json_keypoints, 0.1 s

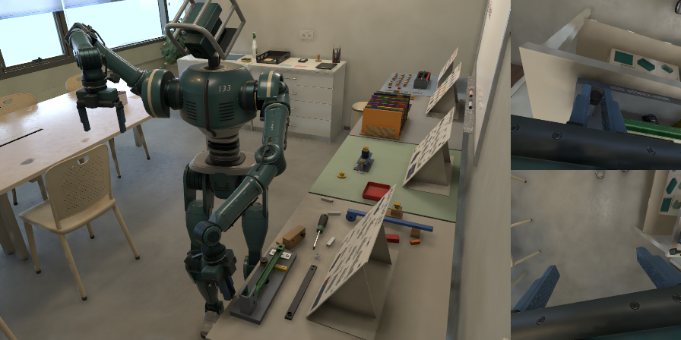R 390 -253 483, 0 0 -100, 0 100 0, 110. L 588 163 56, 6 25 -97, -97 23 0, 16. Base. Camera 1439 435 925, -87 -18 -46, -19 98 -3
{"right": {"points": [389.6, -253.1, 603.3, 389.6, -318.1, 483.2, 389.6, -188.1, 483.3]}, "left": {"points": [580.9, 133.2, 172.0, 570.4, 167.3, 56.0, 605.8, 158.9, 56.0]}, "base": [0.0, 0.0, 0.000]}

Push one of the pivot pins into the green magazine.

{"right": {"points": [389.8, -253.4, 603.1, 389.7, -318.3, 483.0, 389.7, -188.3, 483.2]}, "left": {"points": [580.8, 135.4, 172.0, 573.8, 168.8, 56.0, 602.2, 162.0, 56.0]}, "base": [-0.1, -0.1, 0.000]}
